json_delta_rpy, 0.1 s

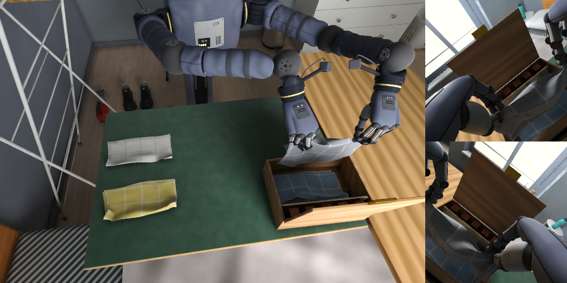R 702 89 240, 9 12 -99, 100 -3 8, 0, tips 16 39 126, 25 51 126, 8 54 127, -10 43 56, -22 42 51. L 735 251 242, 3 -15 -99, -92 37 -8, 0, tips 15 -42 123, 23 -56 125, 6 -55 124, -11 -43 56, -22 -42 51. Base. Camera 998 -274 799, -55 18 -82, 31 95 0

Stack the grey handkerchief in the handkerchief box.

{"right": {"position": {"x": 3.0, "y": 0.2, "z": -4.0}}, "left": {"position": {"x": 3.0, "y": -0.8, "z": -3.1}}}
